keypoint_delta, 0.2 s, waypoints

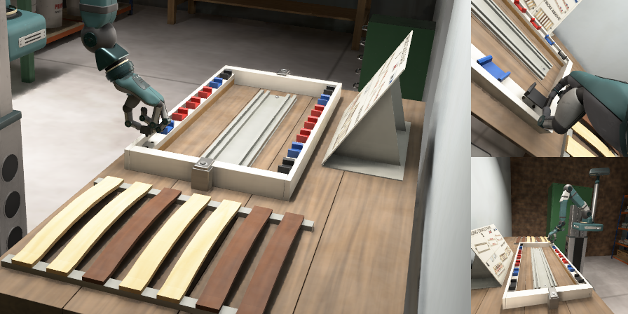R -163 574 1413, -3 100 -4, 96 1 -27, 12, tips 17 28 106, 18 64 108, 7 45 63. Base. Camera 649, 3 40 92, 100 -7 0

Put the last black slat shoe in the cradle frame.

R500500501511500496489500502t500505498i501492496m500500500 B500500500
